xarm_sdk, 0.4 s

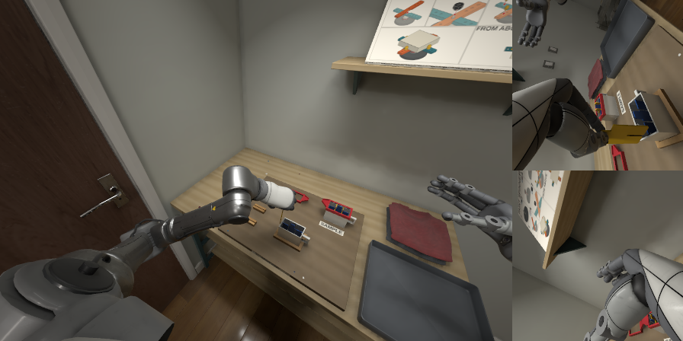R 527 -239 1200, 19 98 12, 98 -18 -7, 104, tips 9 -10 133, 25 112 135, 7 113 135, -11 113 131. L 545 103 997, 59 -1 -81, -10 99 -8, 0, tips 17 -42 134, 18 -56 136, 7 -48 69, -11 -46 61. Base. Camera 133 34 1471, 72 31 -62, 39 -92 0
right.set_servo_cartesian([527.3, -238.6, 1200.1, -30.3, -82.3, -70.5])
right.set_gripper_position(850)
right.move_thumb(8.8, -10.0, 133.1)
right.move_index(24.9, 112.3, 134.9)
right.move_middle(6.5, 112.7, 135.3)
right.move_ring(-11.4, 113.1, 131.3)
left.set_servo_cartesian([544.8, 102.7, 996.8, -174.3, 35.6, -171.0])
left.set_gripper_position(0)
left.move_thumb(17.2, -42.0, 133.6)
left.move_index(17.8, -56.3, 135.5)
left.move_middle(7.2, -48.1, 68.8)
left.move_ring(-10.6, -45.6, 61.3)
base.move(0.0, 0.0, 0.0)

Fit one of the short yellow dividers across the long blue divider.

right.set_servo_cartesian([527.7, -239.1, 1199.7, -29.7, -82.4, -71.1])
left.set_servo_cartesian([544.2, 49.2, 997.0, -172.9, 34.2, -188.4])
left.set_gripper_position(4)
left.move_thumb(17.1, -48.9, 131.7)
left.move_index(18.6, -49.8, 132.9)
left.move_middle(7.2, -48.1, 68.7)
left.move_ring(-10.5, -44.7, 61.8)
base.move(0.1, 0.0, 0.0)
